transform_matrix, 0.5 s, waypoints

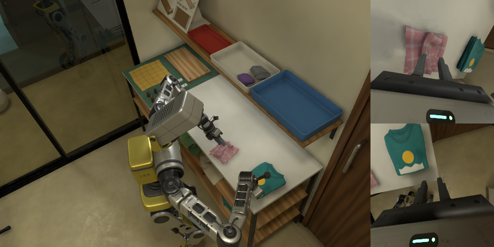R 434 -200 942, 32 12 -94, 34 -94 0, 26. L 367 211 825, 44 -33 -83, 45 -73 52, 30. Base. Camera 103 -870 2331, 4 65 -76, 98 -18 -11
right matrix: 0.882 0.345 0.321 0.434 0.325 -0.939 0.116 -0.200 0.341 0.002 -0.940 0.942; gripper: 0.026
left matrix: 0.777 0.445 0.444 0.367 0.604 -0.727 -0.328 0.211 0.177 0.523 -0.834 0.825; gripper: 0.030
base: 0.000 0.000 0.000

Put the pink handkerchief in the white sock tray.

right matrix: 0.882 0.345 0.321 0.435 0.325 -0.939 0.116 -0.200 0.341 0.001 -0.940 0.942
left matrix: 0.786 0.528 0.322 0.385 0.508 -0.848 0.153 0.161 0.354 0.043 -0.934 0.844
